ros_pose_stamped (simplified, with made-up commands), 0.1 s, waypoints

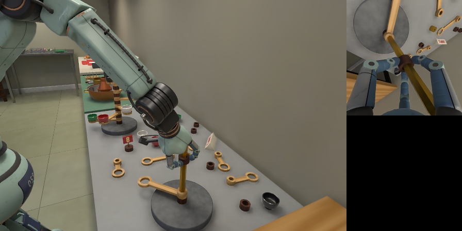R 552 -248 214, 43 24 -87, 76 43 49, 29, tips 0 -19 143, 20 15 148, -20 13 147. Base. Camera 291 -719 595, 39 83 -40, 91 -42 2
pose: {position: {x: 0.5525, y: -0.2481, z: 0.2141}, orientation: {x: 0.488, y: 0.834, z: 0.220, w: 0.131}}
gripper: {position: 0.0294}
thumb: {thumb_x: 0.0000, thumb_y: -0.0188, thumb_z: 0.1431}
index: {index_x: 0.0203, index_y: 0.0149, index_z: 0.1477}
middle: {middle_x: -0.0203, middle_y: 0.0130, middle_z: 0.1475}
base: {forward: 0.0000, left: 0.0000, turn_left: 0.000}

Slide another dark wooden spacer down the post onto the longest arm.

pose: {position: {x: 0.5532, y: -0.2486, z: 0.1874}, orientation: {x: 0.486, y: 0.831, z: 0.234, w: 0.137}}
gripper: {position: 0.0145}
thumb: {thumb_x: 0.0000, thumb_y: -0.0136, thumb_z: 0.1426}
index: {index_x: 0.0073, index_y: -0.0006, index_z: 0.1386}
middle: {middle_x: -0.0078, middle_y: 0.0019, middle_z: 0.1401}
base: {forward: 0.0004, left: 0.0002, turn_left: 0.000}
